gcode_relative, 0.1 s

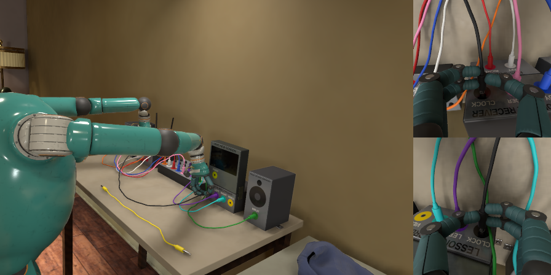R 625 -190 31, 13 -25 -96, -10 96 -27, 6, tips 0 -11 128, 12 11 129, -12 12 130. L 621 308 118, 10 7 -99, 9 99 7, 5, tips 0 12 129, 12 -10 129, -12 -11 130. Base. Camera -207 -1089 554, 66 72 -22, 75 -65 9

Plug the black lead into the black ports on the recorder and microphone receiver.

T1 G91 G1 X4.1 Y-0.4 Z-0.6 A0.0 B0.0 C0.0 S0.0
T2 G91 G1 X4.0 Y-0.6 Z-0.3 A0.0 B-0.1 C0.2 S0.0
M100 (base) -0.4 0.0 0.0
